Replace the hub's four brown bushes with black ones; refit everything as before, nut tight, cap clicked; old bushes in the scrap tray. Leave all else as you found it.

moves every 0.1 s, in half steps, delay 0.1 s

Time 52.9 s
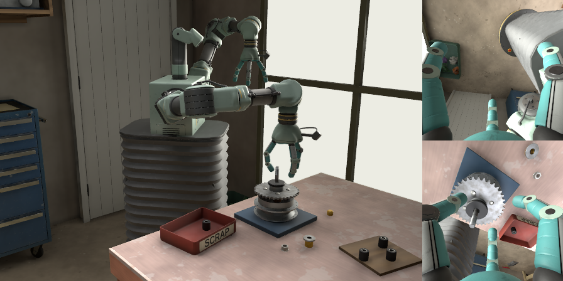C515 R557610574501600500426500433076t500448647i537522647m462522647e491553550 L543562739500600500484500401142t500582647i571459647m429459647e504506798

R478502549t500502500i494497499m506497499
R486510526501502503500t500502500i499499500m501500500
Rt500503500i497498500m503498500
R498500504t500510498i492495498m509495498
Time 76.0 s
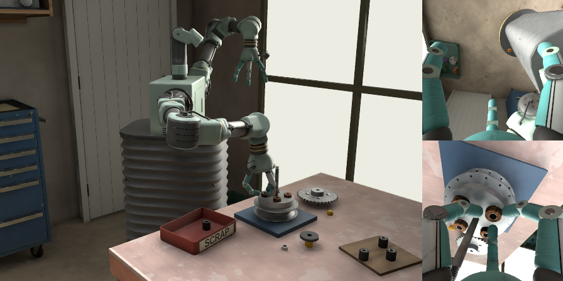C515 R544639585516599499458508590034t500475633i522512633m479512633e479574544 L543562739500600500484500401142t500582647i571459647m429459647e504506798

hold
Rt500505500i497499501m504498500
R500500500t500512500i491495501m510494500
Ri491495501
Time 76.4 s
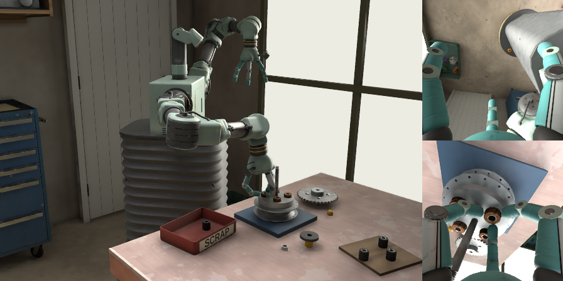C515 R544639586516599499458508590030t500477633i520511631m480512633e479574544 L543562739500600500484500401142t500582647i571459647m429459647e504506798

Rt500501498i498499499m503498497
Rt500507493i490494492m511493489
Rt500516486i480488480m522487477
Rt500521483i474485474m526485472
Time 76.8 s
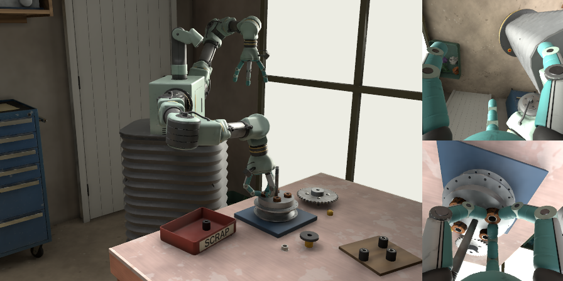C515 R544640585516599499458508590020t500482631i516509631m485509631e479574544 L543562739500600500484500401142t500582647i571459647m429459647e504506798

R499494502t500520485m525485475
R499490502
R499484502
R499480502t500519484
R499474502m525485474
R499470502
